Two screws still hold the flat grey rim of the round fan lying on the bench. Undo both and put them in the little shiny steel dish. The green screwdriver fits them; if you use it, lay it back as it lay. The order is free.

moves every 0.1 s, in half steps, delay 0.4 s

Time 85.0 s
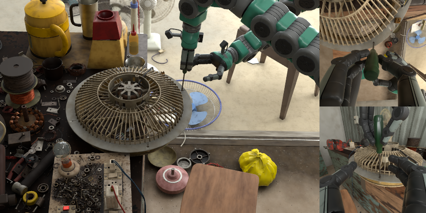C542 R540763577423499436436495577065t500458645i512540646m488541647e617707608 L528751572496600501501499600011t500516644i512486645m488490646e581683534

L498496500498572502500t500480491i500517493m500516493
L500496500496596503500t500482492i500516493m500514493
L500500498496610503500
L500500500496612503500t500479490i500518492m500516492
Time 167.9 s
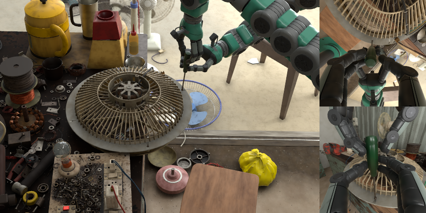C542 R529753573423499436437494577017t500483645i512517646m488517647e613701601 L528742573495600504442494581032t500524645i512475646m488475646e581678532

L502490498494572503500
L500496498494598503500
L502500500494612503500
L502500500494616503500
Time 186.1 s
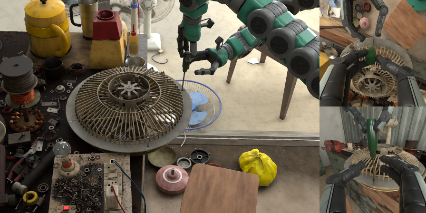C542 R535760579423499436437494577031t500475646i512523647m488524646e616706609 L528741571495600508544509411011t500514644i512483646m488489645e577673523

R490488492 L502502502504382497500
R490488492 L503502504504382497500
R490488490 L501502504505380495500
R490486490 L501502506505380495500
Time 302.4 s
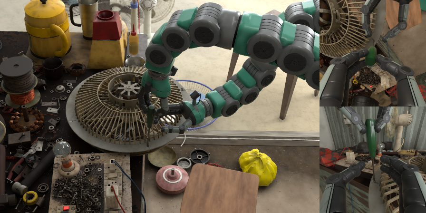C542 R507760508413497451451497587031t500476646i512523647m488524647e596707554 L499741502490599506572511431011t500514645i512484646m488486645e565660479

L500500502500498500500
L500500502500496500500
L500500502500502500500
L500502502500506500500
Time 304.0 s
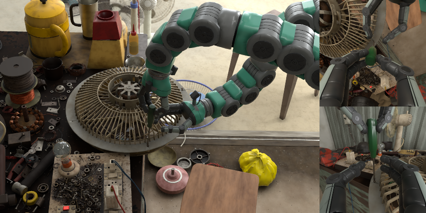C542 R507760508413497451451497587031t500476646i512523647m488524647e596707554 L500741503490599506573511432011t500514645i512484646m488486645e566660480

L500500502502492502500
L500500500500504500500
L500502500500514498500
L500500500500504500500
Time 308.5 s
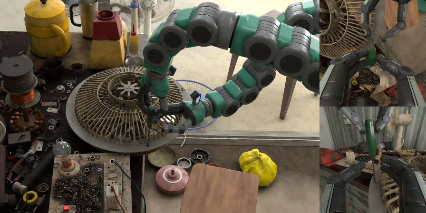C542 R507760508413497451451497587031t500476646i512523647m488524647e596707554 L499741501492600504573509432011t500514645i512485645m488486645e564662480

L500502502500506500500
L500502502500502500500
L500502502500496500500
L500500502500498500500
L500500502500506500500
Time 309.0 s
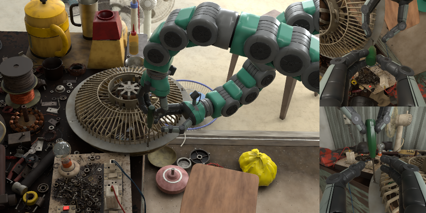C542 R507760508413497451451497587031t500476646i512523647m488524647e596707554 L499741502492600504572509431011t500514645i512485645m488486645e564662480

L500500502500504500500
L500500500500498500500
Lt500476488m500516494
hold
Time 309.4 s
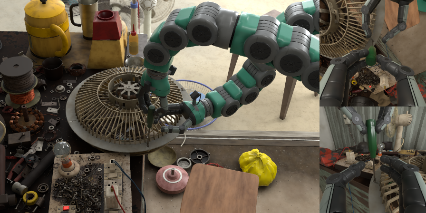C542 R507760508413497451451497587031t500476646i512523647m488524647e596707554 L499741502492600504572509431011t500514645i512485645m488486645e564662481

hold
hold
L502500498
L501500496
L499502496
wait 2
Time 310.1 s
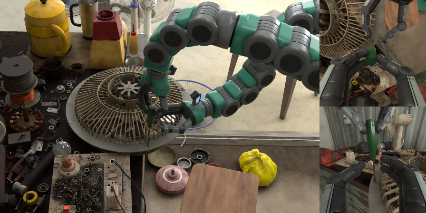C542 R507760508413497451451497587031t500476646i512523647m488524647e596707554 L499741502492600504573509432011t500514645i512485645m488486645e564662481

hold
R498498500 L500502502500476498500
R496496499 L500502502502448498500
R493494497 L501504504504418497500
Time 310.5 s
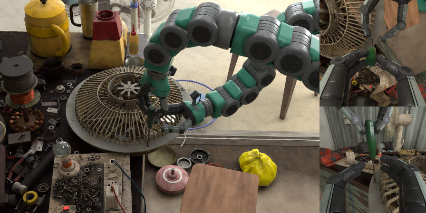C542 R507760508413497451451497587031t500476646i512523647m488524647e596707554 L499742502492600504573509432011t500514645i512485645m488486645e564662480

R493492493 L501502504504394497500
R491488494 L499502506503380495500
R490488492 L499502506506378497500
R490488492 L497502505506376499500
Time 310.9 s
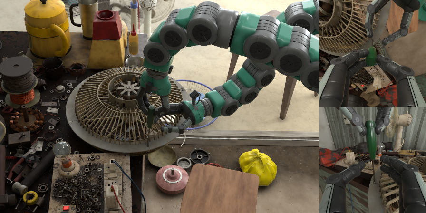C542 R506759508413497451451497587031t500476646i512523647m488524647e596707553 L499742502492600503591508459011t500514645i512485645m488486645e564662481

R490488492 L497502505506376499500
R489488494 L496502503506376497500
R489488494 L497504505506378497500
R489486494 L496504503504378497500
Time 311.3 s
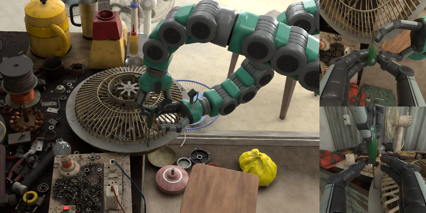C542 R504757506413497450451497587031t500476646i512523647m488524647e595705552 L499742503493600500591506541011t500514645i512485645m488486645e564664484

R489486494 L496502501504378499500i500522490m500517493
R489486494 L496502501504376499500
R491488494 L496502499504376499500
R493490495 L496502499504378499500
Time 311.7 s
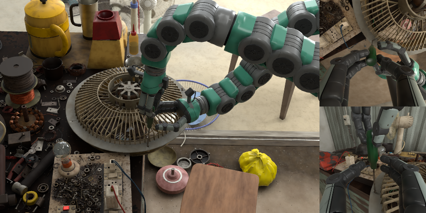C542 R502754505413497451451497587031t500476646i512523647m488524647e595704550 L499741503496600499528502596011t500514645i512485645m488486645e562667487

R495494497 L496504499504382499500
R498498498 L498502498504402499500e495518505
L498504498502428500500e495490487
L497502496502460500500e495484483
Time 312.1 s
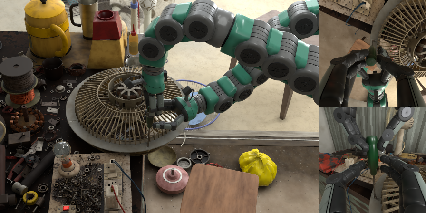C542 R500752504413497451451497587031t500476646i512523647m488524647e595702549 L498741503497600499445499583011t500514645i512485645m488486645e561672490

L500502500e499494494
R500500500 Le500498498
L500504500
hold
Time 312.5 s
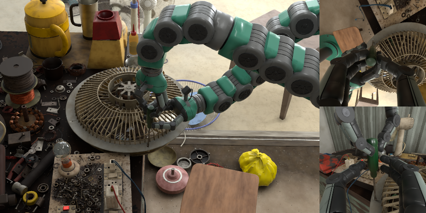C542 R499752503413497451451497587031t500476646i512523647m488524647e595702549 L498741503498600501410498544011t500514645i512485645m488486645e560673489

hold
Rt500505500i500494500m500494500
hold
Rt500505500i500494500m500494500
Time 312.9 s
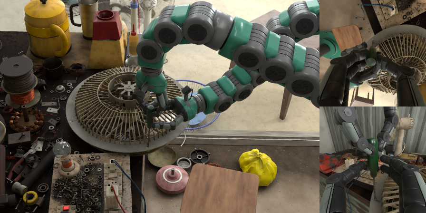C542 R499752503413497451451497587031t500476646i512523647m488524647e595702549 L497741503498600501410498543011t500514645i512485645m488486645e560673489

Rt500505500m500494500
Rt500505500i500499499m500499499
Rt500503499i500496499m500496499
Rt500508497i500491497m500491497
Rt500514494i500486495m500486495
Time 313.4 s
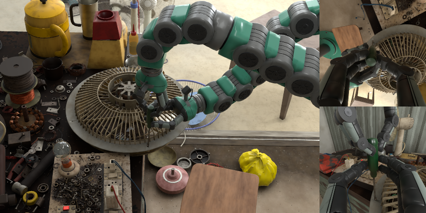C542 R499752503413497451451497587020t500481646i512519647m488519648e595702549 L498741503498600501410498543011t500514645i512485645m488486645e560673489

Rt500515493i500485495m500485495
Rt500516493
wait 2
Lt500487495i500511496m500509497
Lt500501500i500501500m500501500
Li500499500m500499500
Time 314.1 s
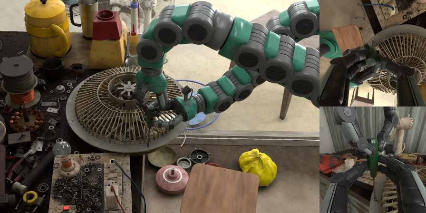C542 R499752503413497451451497587017t500483645i512517647m488517647e595702549 L498741503498600501410498543013t500515645i512484645m488486646e560673489

Lt500501500i500499500m500499500
Lt500501500i500498500m500498500
Lt500502500i500498500m500498500
Lt500509500i500492500m500492500
Li500491500m500491500
hold
Li500499501m500497501
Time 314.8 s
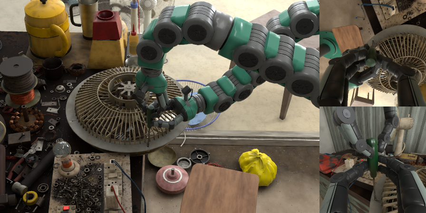C542 R499751503413497451451497587017t500483645i512517647m488517647e595702549 L498742503498600501410498543018t500517645i512481646m488483646e560673489

L502496500498512500500
L504492501499534504500
L504492501499564504500m500501500
L502496500498594502500
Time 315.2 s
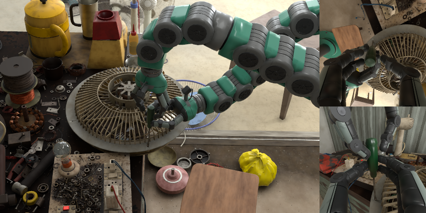C542 R499752503413497451451497587017t500483645i512517647m488517647e595702549 L498742503498600501410498543034t500525645i512473646m488475646e560673489

L502500500496612501500
L502498502496618501500
L502500500496620501500
L502500500496620501500
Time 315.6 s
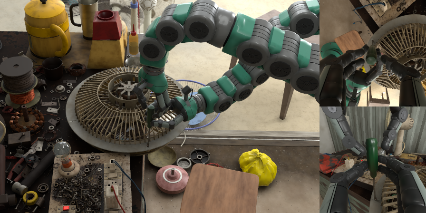C542 R499752503413497451451497587017t500483645i512517647m488517647e595702549 L498741503496600500435497576033t500525645i512475647m488475647e561669487

L502500498496620503500
L502500498496620503500
L502500498496620501500
L502500498494620501500
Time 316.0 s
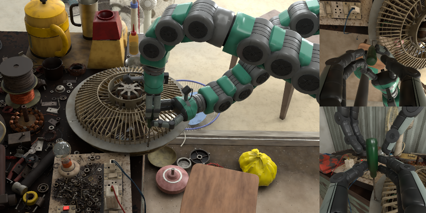C542 R499752503413497451451497587017t500483645i512517647m488517647e595702549 L499741503496600500514500599033t500525645i512475647m488475647e562666485

L500502498494620501500
L500500498496620501500
L499502496496620501500
L500500498496620501500
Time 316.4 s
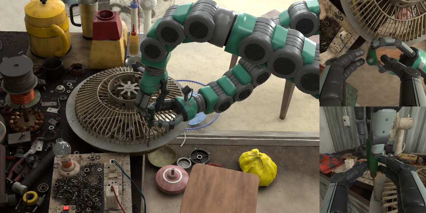C542 R499752503413497451451497587017t500483645i512517647m488517647e595702549 L499741503495600501584504554033t500525645i512475647m488475647e562665483

L500502498494620501500
L500502498494620501500
L498500498494618501500
L498500500496618501500
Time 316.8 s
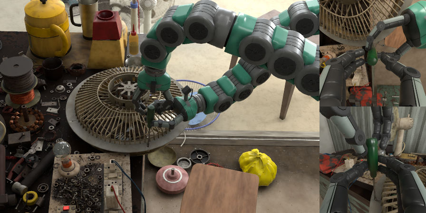C542 R499752503413497451451497587017t500483645i512517647m488517647e595702549 L499741502495600502596505472033t500525645i512475647m488475647e562664482

L496500501496620501500
L496498499496620503500
L496498503494620503500
L498498500494620501500
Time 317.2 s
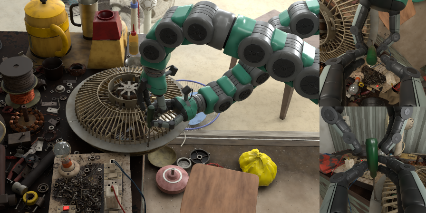C542 R499752504413497451451497587017t500483645i512517647m488517647e595702549 L499741502496600502542503409033t500525645i512475647m488475647e561666480

L498500502494620501500e486526482
L498500500496620501500
L498502502496616501500
L500504502496610501500e489526486
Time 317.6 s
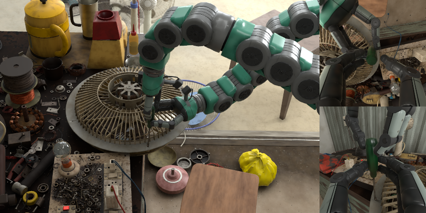C542 R499752504413497451451497587017t500483645i512517647m488517647e595702549 L498741502496600501459499409033t500525645i512475647m488475647e560668479

L502502500496600501500e495512495
L500496502498582500500e501494504
L498498502498560500500e504486509
L500500502500532500500e504486509
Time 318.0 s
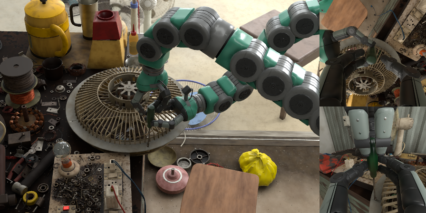C542 R499752504413497451451497587017t500483645i512517647m488517647e595702549 L498741503496600501405497468033t500525645i512475647m488475647e557675475

Le503494504
hold
L500500498
R500502500
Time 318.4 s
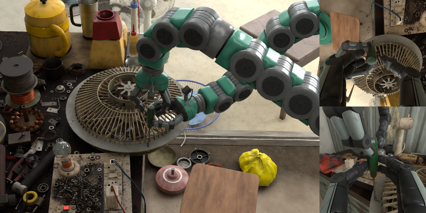C542 R499752503413497451451497587017t500483645i512517647m488517647e595702549 L498741503496600501401496513033t500525645i512475647m488475647e557673476

hold
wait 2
Lt500497500i500504500m500504500
Lt500496500i500505500m500505500
Lt500496500i500505500m500505500
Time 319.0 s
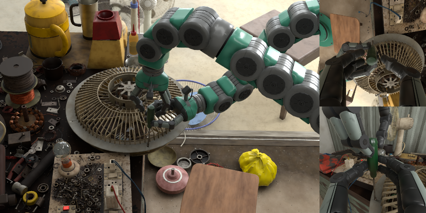C542 R499752503413497451451497587017t500483645i512517647m488517647e595702549 L498741503497600502401496513033t500525645i512475647m488475647e557673476

Lt500496500i500505500m500505500
Lt500496500i500505500m500505500
Lt500496500i500505500m500505500
Lt500496500i500501500m500505500
Lt500496501m500505500
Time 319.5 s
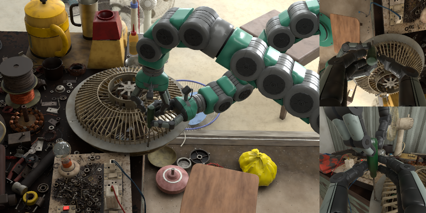C542 R499752503413497451451497587017t500483645i512517647m488517647e595702549 L498741503497600502401496513022t500520645i512481647m488481647e557673476

Lt500498499i500503499m500502499
Lt500488495i500513496m500510496
Lt500481491i500519493m500516493
Lt500481491i500517493
Lt500481491i500517493m500516493
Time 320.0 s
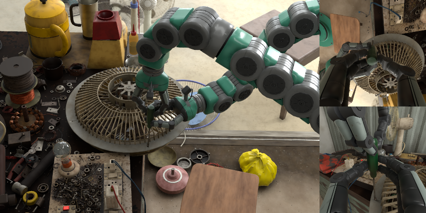C542 R499752503413497451451497587017t500483645i512517647m488517647e595702549 L498741503497600502401496513015t500517645i512483647m488485647e557673476

Lt500480490i500517493
Li500518493
Lt500478489i500519492m500518492
Lt500477489i500520492
Lt500477488i500521491m500519492
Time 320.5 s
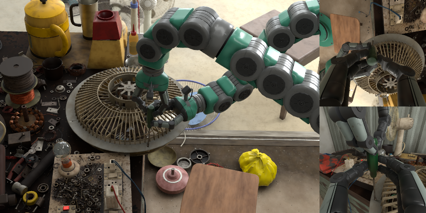C542 R499752503413497451451497587017t500483645i512517647m488517647e595702549 L498741503497600502401497513013t500516645i512485647m488487646e557673476

Lt500475486i500522490m500521490
Lt500474486i500523490
hold
hold
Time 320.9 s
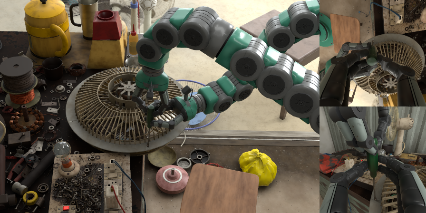C542 R499752503413497451451497587017t500483645i512517647m488517647e595702549 L498741503497600502401497513013t500515645i512485647m488487646e557673476

L500500500
Rt500512495i500490497m500489496 L498502500
Rt500504499i500496499m500496499
Rt500499500i500501500m500501500 L500502500
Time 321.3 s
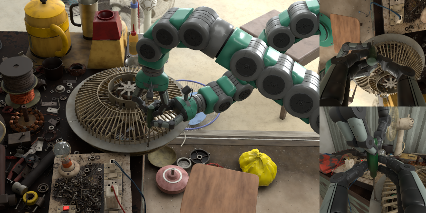C542 R499752503413497451451497587017t500483645i512517647m488517647e595702549 L498741503497600502401497513012t500515645i512485647m488487646e557673476

Rt500499500i500501500m500501500
Rt500498500i500502500m500502500
Rt500498500i500502500m500502500
Rt500494499i500505499m500506499
Rt500495499m500504499
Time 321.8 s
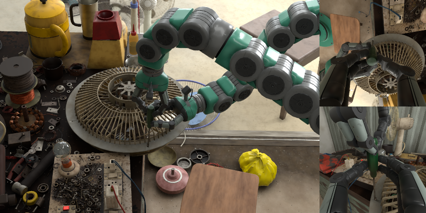C542 R499752503413497451451497587021t500481646i512519647m488519647e595702549 L498741503497600501401497513012t500515645i512485647m488487646e557673476

Rt500497500i500503500
Ri500501500
hold
hold
L500502500500478500500
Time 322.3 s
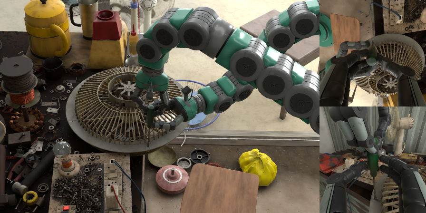C542 R499752503413497451451497587030t500476645i512523647m488523647e595702549 L498741503497600502401497513012t500515645i512485646m488487646e557673476

L498502500502452498500
L498502498503420495500
L500502498505398495500
L500502498506384497500
R500498500 L500502498506380497500
